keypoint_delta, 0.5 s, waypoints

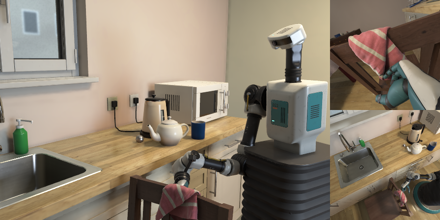R 101 559 1026, 52 57 -64, -78 0 -63, 30, tips 14 15 126, 15 77 128, 6 44 71, -10 40 62, -21 39 57. Camera 1360, 0 17 99, 100 -1 0

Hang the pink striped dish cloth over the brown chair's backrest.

R515474541514499512485499489t500489499i500514498m500500502r500499504l500500502
